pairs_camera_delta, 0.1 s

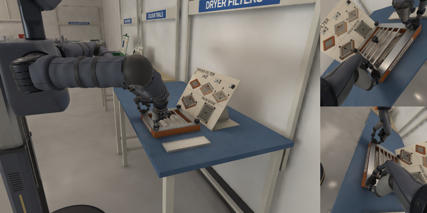R -18 99 1059, 0 94 35, -5 -35 93, 12, tips 13 28 124, 19 65 125, 7 45 63, -10 42 57, -22 42 51. L -98 22 1260, 0 93 36, -100 -1 2, 12, tips 15 -28 124, 15 -65 125, 7 -44 63, -10 -42 57, -22 -41 51. Base. Camera 1388, 0 -93 -36

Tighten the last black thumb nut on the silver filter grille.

R: position x=-1 y=+0 z=-1 rotation rx=+0.0 ry=+3.7 rz=+1.4 grip=-12 thumb thumb_x=+7 thumb_y=+31 thumb_z=-12 index index_x=+2 index_y=-30 index_z=-13 middle middle_x=+0 middle_y=+0 middle_z=+0 ring ring_x=+0 ring_y=+0 ring_z=+0 little little_x=+0 little_y=+0 little_z=+0 | L: position x=+0 y=-1 z=+0 rotation rx=-0.5 ry=+3.7 rz=+1.4 grip=-12 thumb thumb_x=+3 thumb_y=-27 thumb_z=-10 index index_x=+5 index_y=+28 index_z=-12 middle middle_x=+0 middle_y=+0 middle_z=+0 ring ring_x=-1 ring_y=-1 ring_z=-1 little little_x=+1 little_y=+1 little_z=+0 | base forward=+0 left=+0 turn_left=+0.0
